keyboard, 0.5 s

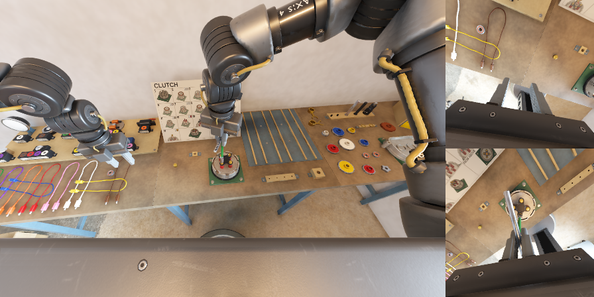R -4 396 314, 0 100 0, 94 0 -34, 8. L -345 446 262, 0 100 0, 98 0 22, 43. Base. Head 0 54. Camera 639, 0 81 58, 100 0 0

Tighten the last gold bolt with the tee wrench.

R> d4 r1 w5 k1 q12 j1 x8
